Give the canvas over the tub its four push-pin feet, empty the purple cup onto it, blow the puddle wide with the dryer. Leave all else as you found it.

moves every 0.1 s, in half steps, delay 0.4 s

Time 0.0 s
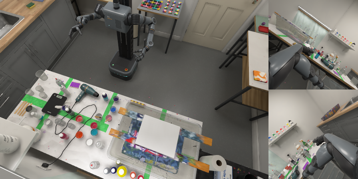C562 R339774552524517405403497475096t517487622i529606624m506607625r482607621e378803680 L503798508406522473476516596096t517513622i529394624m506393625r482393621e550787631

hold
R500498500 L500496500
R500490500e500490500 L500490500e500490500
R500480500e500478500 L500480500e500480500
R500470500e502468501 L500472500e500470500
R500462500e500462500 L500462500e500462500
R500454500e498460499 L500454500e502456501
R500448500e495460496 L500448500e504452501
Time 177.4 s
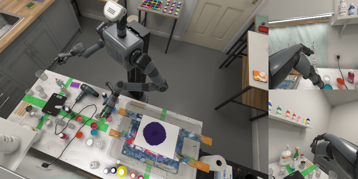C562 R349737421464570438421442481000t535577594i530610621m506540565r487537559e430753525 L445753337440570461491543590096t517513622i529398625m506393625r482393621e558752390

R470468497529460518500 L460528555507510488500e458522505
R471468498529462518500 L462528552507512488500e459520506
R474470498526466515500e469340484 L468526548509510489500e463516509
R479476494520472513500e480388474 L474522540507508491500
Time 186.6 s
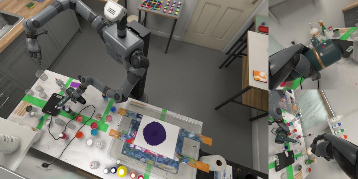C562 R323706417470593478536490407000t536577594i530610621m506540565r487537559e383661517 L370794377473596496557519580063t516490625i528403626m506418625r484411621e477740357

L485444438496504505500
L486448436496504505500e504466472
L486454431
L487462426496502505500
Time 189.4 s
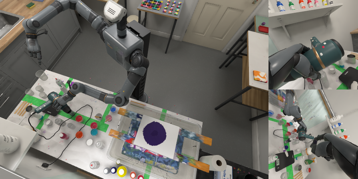C562 R323706417470593478536490407000t536577594i530610621m506540565r487537559e383661517 L356763351448584486548542577063t517490625i528403626m506418625r484411621e480733349

R533496487497498500500 L533464561480478502500i499529502
R542496485 L539468558489484501500i499529502
R546496483498498499500 L544472557498488503500i499529502m499521495e486506522
R550496481500496500500 L551476555506492502500i499529502m499521495
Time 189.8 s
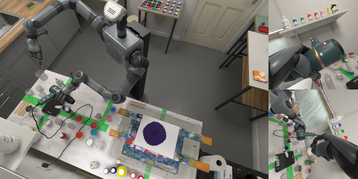C562 R325706416470593478537490408000t536577594i530610621m506540565r487537559e383662518 L363754365449576460529559575063t517490625i528403626m506419625r484411621e471735358

R552496479499496502500 L555478553513496503500i499529502m499521495
R552498479497496500500 L558482553517500501500i499529502
R550498481 L559484554519502502500i499529502
R550500481498498499500 L559484554519502502500i499528502e520534526
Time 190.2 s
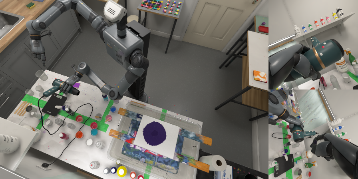C562 R333705413471593477538489408000t536577594i530610621m506540565r487537559e383663520 L370748376452572450520564574063t517490625i528403626m506419625r484411621e468737362

R550500481 L559484554519502502500i499528502e531554552
R552504482498498499500 L559486554522502502500i499528502e542566573
R553506481 L555486550519502502500i499528502e541558578
R552508479 L534488531510500503500i499528502e525532550
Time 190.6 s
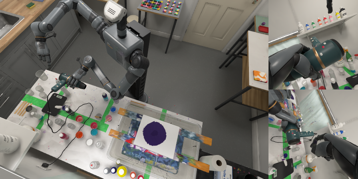C562 R343705409471592475540489409000t536577594i530610621m506540565r487537559e384664521 L382744388451577459518555582063t517490625i528403626m506419626r484411621e471742365

R552512479499498502500 Li499528502m499521495
R550516478 Li499528502m499521495
R548516477 Lt506450490i499528502m499521495
R550514478 L500498500498500499500i499528502
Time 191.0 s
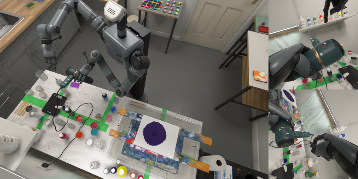C562 R354706404472593475541488410000t536577594i530610621m506540565r487537559e384664522 L394741399449581472518542589062t517490625i528404626m506419626r484411621e480755379

R549510482 Li499528502
R533506490 Li499528502
Li499528502
Li499528502
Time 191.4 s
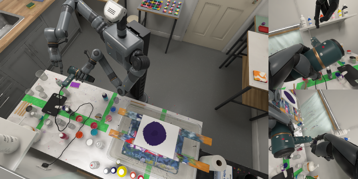C562 R365709399471592475542488410000t536577594i530610621m506540565r487537559e384662520 L395741400449582473518541590062t517490625i528404626m506419626r484411621e481756381

L500498500i499528502
Li499528502
Li499528502m499520495
Li499528502m499520495
